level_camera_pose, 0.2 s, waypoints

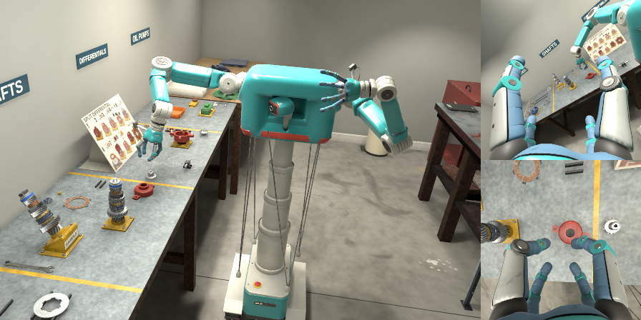R -350 762 1586, -31 95 -6, 79 29 54, 46, tips 0 -30 123, 29 0 123, 0 29 123, -29 0 123. L 319 392 1421, -98 14 12, 10 -12 99, 126, tips 0 73 123, 73 0 123, 0 -73 123, -73 0 123. Base. Camera 957, 3 43 90, 100 -6 0
R413690647469595494579529554046t500500500i500500500m500500500r500500500 L580598605402514512510488599126t500500500i500500500m500500500r500500500 B500500500

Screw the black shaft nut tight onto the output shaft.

Rr500500499 L580598606402514512510488599126 B446500500
